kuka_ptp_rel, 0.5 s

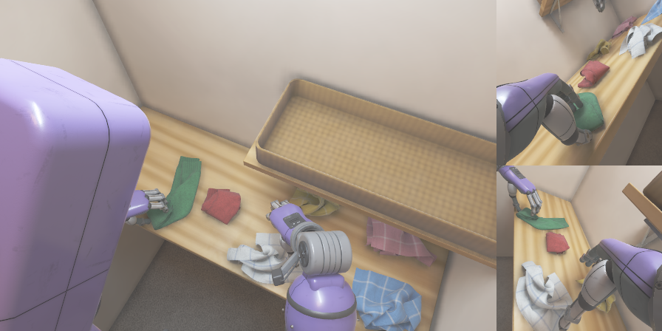R joints 23 20 -6 128 44 -97 -21, 380 -130 963, 0 0 -100, 65 76 0, 96, tips 15 -12 123, 21 106 124, 4 107 125, -13 107 122. L joints -11 12 16 115 64 -53 -58, 335 220 827, 29 -19 -94, -78 52 -34, 44, tips 15 -17 125, 21 -76 125, 4 -76 125, -13 -77 122. Torso joints 505. Base. Camera 132 -212 1748, 42 26 -87, 44 -90 -5

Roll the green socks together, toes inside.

R: PTP_REL {A1 0.20, A2 -0.02, A3 -0.03, A4 0.00, A5 0.01, A6 -0.10, A7 0.07}
L: PTP_REL {A1 0.34, A2 -0.77, A3 0.24, A4 -0.84, A5 0.12, A6 -0.19, A7 -1.23}
L: GRIP(32.7)
L: SET_thumb({thumb_x -0.1, thumb_y -11.4, thumb_z -2.4})
L: SET_index({index_x 0.0, index_y 6.1, index_z -1.0})
L: SET_middle({middle_x 0.0, middle_y 2.9, middle_z -1.0})
L: SET_ring({ring_x 0.0, ring_y 6.2, ring_z 0.0})
